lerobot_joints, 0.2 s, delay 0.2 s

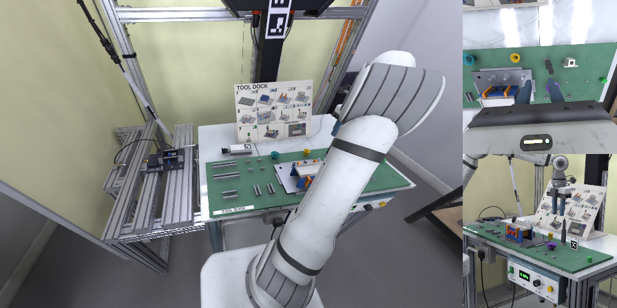R joints 44 24 81 0 75 -47, 464 -394 166, 0 0 -100, 5 -100 0, 34. Torso joints 387. Camera 5 136 562, 71 -12 -70, -16 -99 0
{"j1.pos": 44.3, "j2.pos": 23.8, "j3.pos": 81.1, "j4.pos": -0.1, "j5.pos": 75.0, "j6.pos": -46.9, "grip.pos": 31, "t1.pos": 386.5}

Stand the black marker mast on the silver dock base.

{"j1.pos": 45.1, "j2.pos": 28.4, "j3.pos": 74.0, "j4.pos": -0.1, "j5.pos": 77.7, "j6.pos": -45.6, "grip.pos": 31, "t1.pos": 386.5}
